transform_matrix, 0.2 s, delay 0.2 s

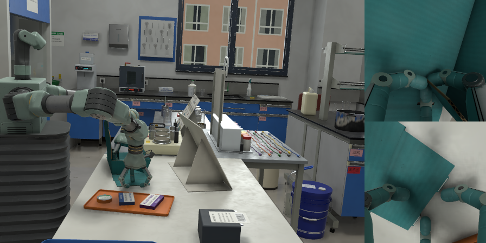R 473 -217 854, 0 12 -99, 3 -99 -12, 51, tips 0 -34 135, 29 17 134, -29 17 134. L 437 113 853, -26 -31 -92, -58 -70 40, 0, tips 0 12 134, 6 -2 130, -6 -2 130. Base. Camera 278 -1675 1389, 25 95 -17, 97 -25 5
right matrix: 0.999 0.034 -0.001 0.473 0.033 -0.992 0.121 -0.217 0.003 -0.121 -0.993 0.854; gripper: 0.051; thumb: 0.000 -0.034 0.135; index: 0.029 0.017 0.134; middle: -0.029 0.017 0.134
left matrix: 0.769 -0.585 -0.258 0.437 -0.639 -0.704 -0.310 0.113 0.000 0.403 -0.915 0.853; gripper: 0.000; thumb: 0.000 0.012 0.134; index: 0.006 -0.002 0.130; middle: -0.006 -0.002 0.130
base: 0.000 0.000 0.000

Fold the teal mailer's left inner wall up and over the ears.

right matrix: 0.999 0.033 -0.004 0.474 0.034 -0.992 0.123 -0.212 0.001 -0.123 -0.992 0.852; gripper: 0.052; index: 0.030 0.017 0.135; middle: -0.031 0.017 0.136
left matrix: 0.768 -0.577 -0.279 0.432 -0.641 -0.699 -0.318 0.111 -0.011 0.423 -0.906 0.838; gripper: 0.006; thumb: 0.000 -0.005 0.120; index: -0.012 0.007 0.114; middle: 0.011 0.006 0.114
